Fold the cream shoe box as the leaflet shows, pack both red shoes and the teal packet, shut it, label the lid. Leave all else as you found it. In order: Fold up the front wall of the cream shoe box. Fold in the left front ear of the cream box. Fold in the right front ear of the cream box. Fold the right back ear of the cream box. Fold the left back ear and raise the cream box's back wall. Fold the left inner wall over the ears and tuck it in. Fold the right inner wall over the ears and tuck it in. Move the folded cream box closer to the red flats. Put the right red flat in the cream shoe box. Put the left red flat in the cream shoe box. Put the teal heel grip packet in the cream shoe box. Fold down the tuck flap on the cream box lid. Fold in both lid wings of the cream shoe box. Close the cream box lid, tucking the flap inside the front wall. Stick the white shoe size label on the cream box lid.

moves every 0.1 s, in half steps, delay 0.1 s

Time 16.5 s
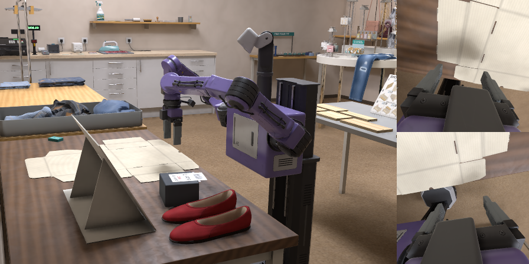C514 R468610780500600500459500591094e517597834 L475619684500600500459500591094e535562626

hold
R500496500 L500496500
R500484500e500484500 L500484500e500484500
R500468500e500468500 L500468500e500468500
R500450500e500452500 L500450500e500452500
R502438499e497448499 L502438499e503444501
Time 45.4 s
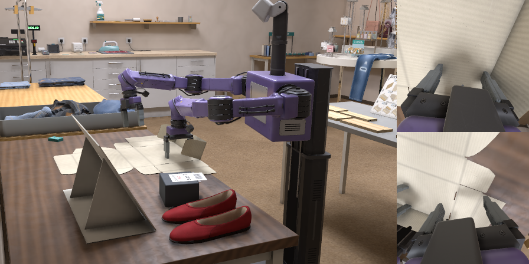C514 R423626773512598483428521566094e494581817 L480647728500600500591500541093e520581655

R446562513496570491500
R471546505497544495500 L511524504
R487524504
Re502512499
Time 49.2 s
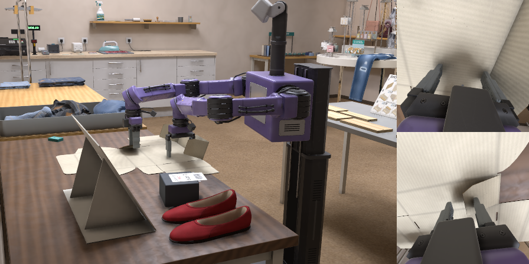C514 R430637740503600495460505591050e490584800 L481644728500600500592500540094e520579655

R524396582501468502540e514462575 L484396466504480498500e510448475
R555446558501432502540e520490579 L476414460507462497500
R585484539502396504511e525510584 L467428445511440495500
R607498533504374503500e529520584 L463434433513426494500
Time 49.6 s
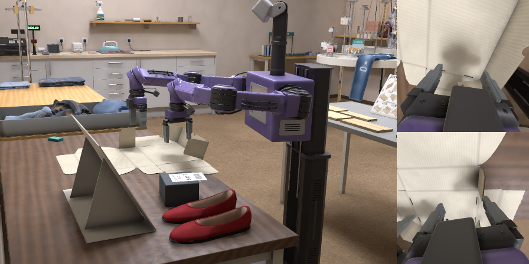C514 R435620752502600496440505580094e492577812 L478627723501600503585498552094e521571650

R620504533504362503500 L458450418513420494500
R623514534504358503500e541536580 L456472408513418496500
R613538532504356503500e539546568 L454498400513418496500
R597564527504364503500e541560558 L453520398515416495500
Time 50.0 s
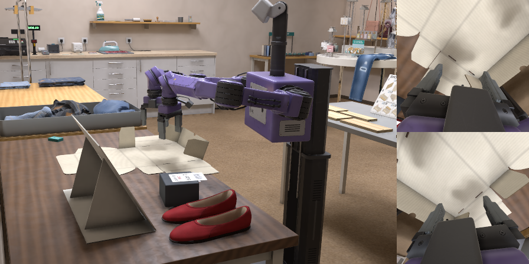C514 R455621757501600499401501512094e498581826 L471619709501599511552490585094e526565642

R573592518503402501500e536562543 L456534399514418493500
R553606512e532560529 L457542401514418493500
R530604508500482500500 L459550405513418494500
R515590504500496500500 L459556411513420496500e524524462
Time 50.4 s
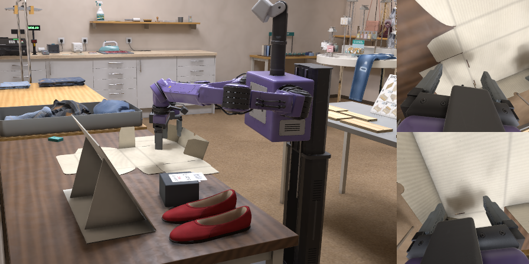C514 R467636761500600500408500460094e504591834 L463625691497598519505481598094e531566631

R505568502 L467560432512428497500e517526472
R501550502 L476558454510442497500e511526481
R500532500 L487540477505464497500e505516491
R500524500 L493520490e503508496
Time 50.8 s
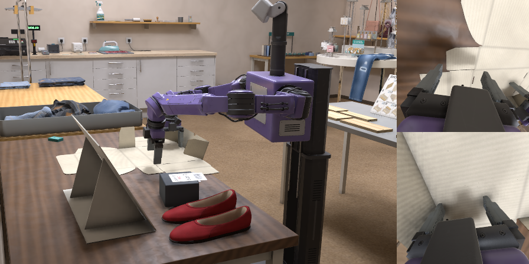C514 R468648761500600500409500459093e506597835 L457635680491597524465475590094e535571626

Le500504500
R500522500 L498504501500500500500
L496502502500500500500
hold
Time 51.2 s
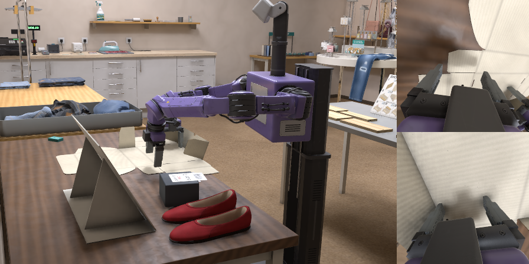C514 R468648761500600500409500459093e506597835 L457636679490597524461474588094e535572626

hold
R500520500496500506500 L496520502
R499518498494500514500 L495538504
R497516499490500520500 L496546506
R497516499490500520500 L494538510500498500500
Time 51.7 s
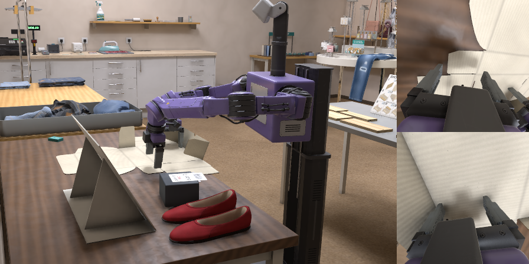C514 R468647761497600499409497459093e507597836 L457638680490597524461474588094e535573626

R497516499492500515500 L490524516
L486512522
L485496520
R497520499499500503500 L489482514e495498507
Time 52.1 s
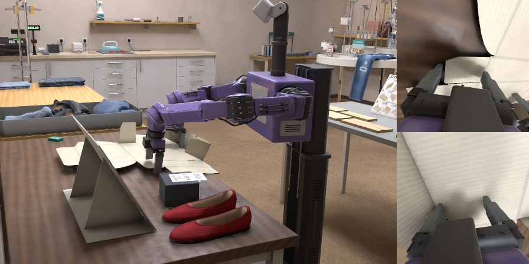C514 R468647761488599495409487460094e510597839 L456643682489597524461474588094e533574628

L494464510
L493448512
R497520499498500501500 L488436521
R497520499500500500500 L482428531
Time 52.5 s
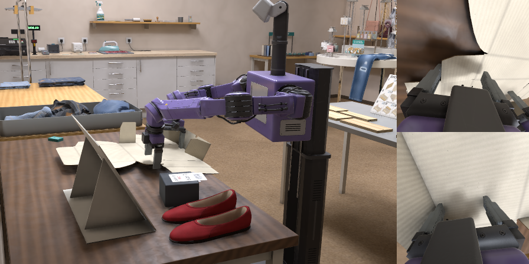C514 R468647761488599495409487460094e510597839 L456638684489597523460474588094e532572629

R497522499502500495500 L474434548497500499500e474470543
R497524499505500491500 L467448565494500496500e463476567
R497524499505500487500 L460470583486500494500e447484601
R499524498505500487500 L454488598480500490500e443494634
